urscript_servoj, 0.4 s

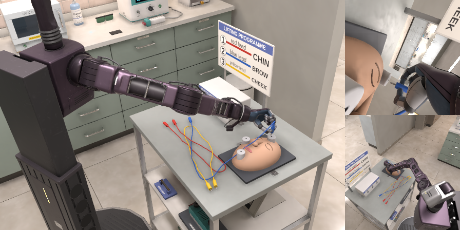R joints 58 71 -93 72 0 -57 42, 458 -644 111, -16 -92 -36, 99 -15 -4, 3, tips 16 26 90, 19 46 92, 5 38 53, -9 37 47, -18 36 42. Torso joints 732. Base. Camera -572 -1000 938, 63 52 -57, 59 -80 -8
servoj([1.0039, 1.2431, -1.6224, 1.2592, -0.0041, -0.9924, 0.7305])
rq_move(246)
set_thumb([0.016, 0.026, 0.090])
set_index([0.019, 0.046, 0.092])
set_middle([0.005, 0.038, 0.053])
set_ring([-0.009, 0.037, 0.047])
set_little([-0.018, 0.036, 0.042])
set_torso([0.732])
set_base([0.000, 0.000, 0.0000])

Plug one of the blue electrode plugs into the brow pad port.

servoj([0.9675, 1.2558, -1.6071, 1.2748, -0.0794, -0.9983, 0.8647])
rq_move(255)
set_thumb([0.017, 0.033, 0.087])
set_index([0.017, 0.039, 0.087])
set_ring([-0.009, 0.036, 0.046])
set_little([-0.019, 0.036, 0.042])
set_base([0.000, 0.000, -0.0001])
